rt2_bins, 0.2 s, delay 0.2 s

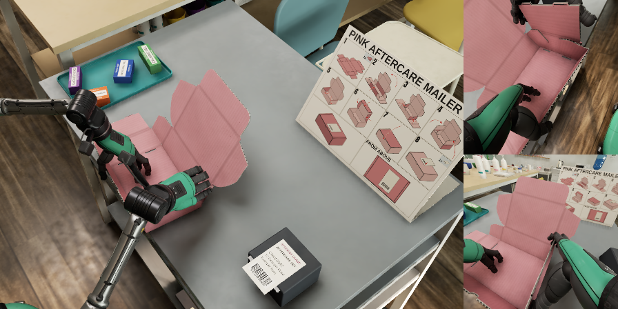R 611 -128 923, -3 49 -87, 100 0 -4, 96, tips 14 -36 106, 22 133 103, 4 130 108, -13 130 105, -30 123 86. L 550 40 857, -33 10 -94, -81 48 33, 81, tips 20 -23 125, 21 -106 124, -3 -131 117, -12 -106 122, -28 -104 102. Base. Camera 324 -758 1895, 38 50 -78, 80 -60 0

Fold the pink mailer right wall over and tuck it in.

0 130 103 126 158 121 100 0 128 128 128 128 128 128 128 128 128 128 128 128 128 128 128 132 128 128 128 128 128 39 128 128 128 128 128 128 128 128 128 128 128 128 128 128 128 128 128 128
